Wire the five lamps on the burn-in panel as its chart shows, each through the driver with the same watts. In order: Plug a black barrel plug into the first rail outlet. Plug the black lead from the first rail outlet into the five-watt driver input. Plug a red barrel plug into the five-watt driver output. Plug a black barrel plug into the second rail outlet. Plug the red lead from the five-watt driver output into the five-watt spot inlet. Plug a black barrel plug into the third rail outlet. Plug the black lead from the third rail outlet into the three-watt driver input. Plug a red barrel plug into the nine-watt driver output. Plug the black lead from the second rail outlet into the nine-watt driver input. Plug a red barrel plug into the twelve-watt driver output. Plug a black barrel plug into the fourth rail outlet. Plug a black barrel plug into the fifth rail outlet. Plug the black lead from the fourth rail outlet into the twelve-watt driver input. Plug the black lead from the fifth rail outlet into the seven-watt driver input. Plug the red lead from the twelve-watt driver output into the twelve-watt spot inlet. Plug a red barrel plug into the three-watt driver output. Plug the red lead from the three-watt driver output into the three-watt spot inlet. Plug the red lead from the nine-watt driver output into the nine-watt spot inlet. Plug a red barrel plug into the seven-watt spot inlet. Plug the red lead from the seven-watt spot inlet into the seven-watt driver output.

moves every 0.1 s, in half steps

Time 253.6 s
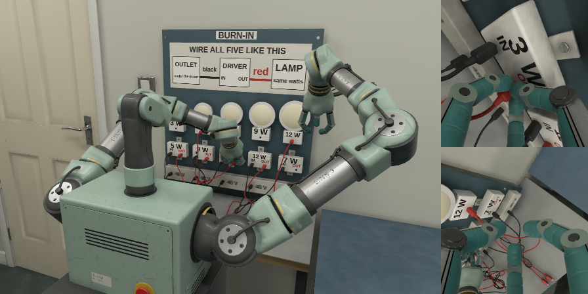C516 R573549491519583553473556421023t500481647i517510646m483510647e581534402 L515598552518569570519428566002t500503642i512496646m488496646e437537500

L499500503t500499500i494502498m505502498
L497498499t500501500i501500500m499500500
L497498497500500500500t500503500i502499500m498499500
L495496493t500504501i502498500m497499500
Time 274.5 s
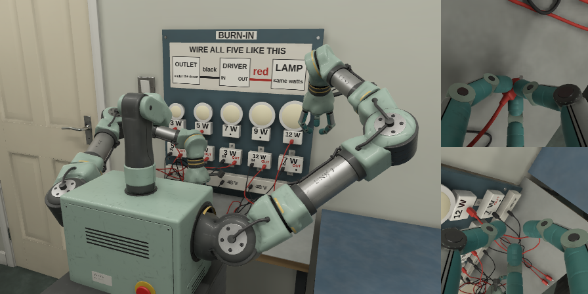C516 R574549491519583552473556421023t500481647i517510646m483510647e582534401 L482629514509599487554484418006t500508643i511495645m489495645e408554515

L537422480509454490500
L545416477510440488500
L547418477510434486500t500489493i476508484
L547420478508430482500
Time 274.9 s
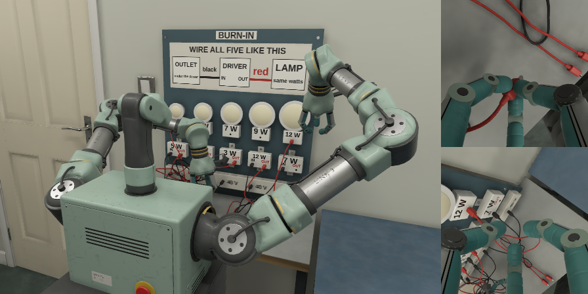C516 R574549491519583552473556421023t500481647i517510646m483510647e582534401 L489617511518598497576484437005t500507643i511495645m488495645e409547512

L546426481507428478500m524508485
L545430484506428476500
L543434484504428475500e511458472
L543436484502430471500e511458472
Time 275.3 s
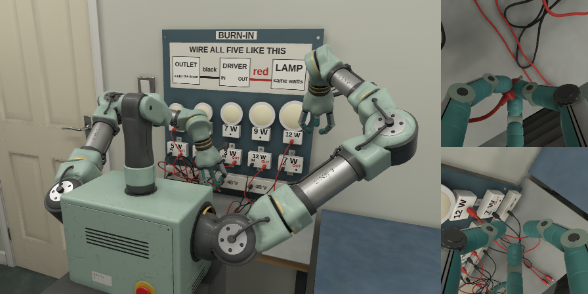C516 R574549491519583552473556421023t500481647i517510646m483510647e582534402 L496607509527596508591477466005t500507643i511495645m489494645e410540508

L542438487502430470500t500491495i475508484m524509484
L540442488498432467500
L541442489496432465500
L542442491495434463500m525509484
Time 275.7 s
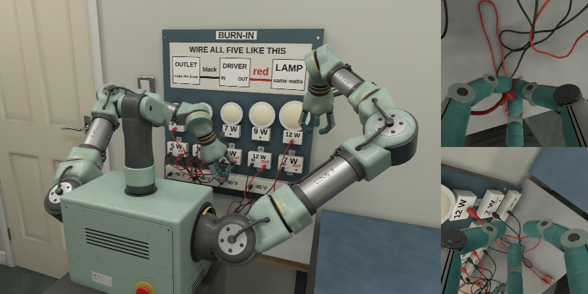C516 R574549491519583553473556421023t500481647i517510646m483510647e581534402 L503598508538590520592461501005t500507643i511495645m489494645e412533504

L542442493495434462500i475508483
L544442497493434458500i474508483
L545440501490434455500
L544438505489434451500m525509483
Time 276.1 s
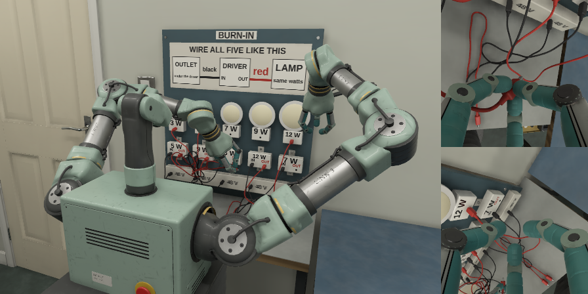C516 R574549491519583552473556421023t500481647i517510646m483510647e581534402 L512588508548581534572441537005t500507643i512495645m489494645e414530501

L547438513485436448500
L548438521484436444500t500492495
L551440535481438441500t500492496
L549444548480438439500
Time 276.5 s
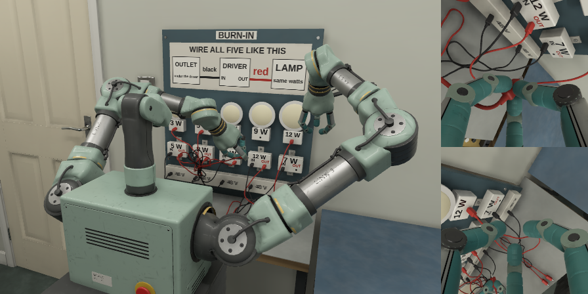C516 R574549491519583552473556421023t500481647i517510646m483510647e581534402 L519579511556570544541431559005t500507643i512495645m489494645e418529499

L550450563479442437500
L549458576479446435500i473507483
L545468584480454439500e525544529
L540480586483462449500t500488493i476512484m522513485
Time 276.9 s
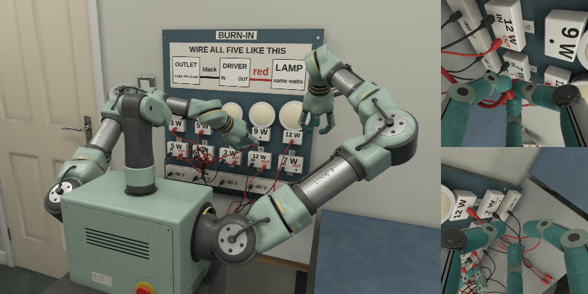C516 R574549491519583552473556421023t500481647i517510646m483510647e581534402 L527572523562556555497432574005t500506643i512495645m489493645e421534503

L534488581488472460500
L527494573492482473500
L518496555496490482500
L510496533
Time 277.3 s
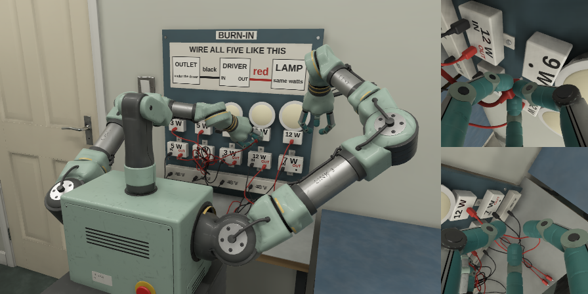C516 R574549491519583552473556421023t500481647i517510646m483510647e582533402 L533571536564548560475440576005t500507643i513497645m490494645e424540506

hold
L499498503501498497500
L497498499
hold
